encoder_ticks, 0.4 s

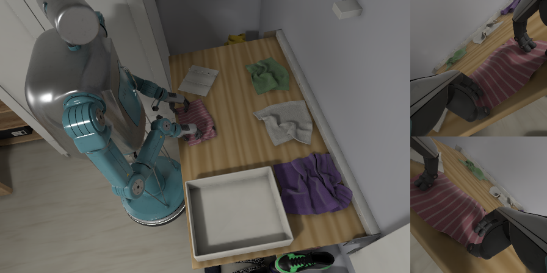R joints 7 22 -59 110 -17 -68 61, 325 -50 796, 3 6 -100, 99 13 4, 28, tips 15 25 124, 21 68 125, 4 68 125. L joints -13 22 -41 118 -26 -66 59, 296 126 795, 4 -5 -100, -99 -10 -4, 28, tips 15 -26 124, 21 -68 125, 4 -68 125. Torso joints 391. Base. Camera 372 -790 1915, 1 55 -84, 98 -18 -11
2133,2300,1373,3296,1849,1279,2737,28,15,25,124,21,68,125,4,68,125,1906,2295,1585,3387,1753,1301,2714,28,15,-26,124,21,-68,125,4,-68,125,391,0,0,2048

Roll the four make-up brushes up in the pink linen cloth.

2132,2299,1373,3291,1848,1283,2739,26,15,27,124,21,66,125,4,66,125,1906,2294,1585,3382,1753,1304,2716,26,15,-27,124,21,-66,125,4,-66,125,391,0,0,2048
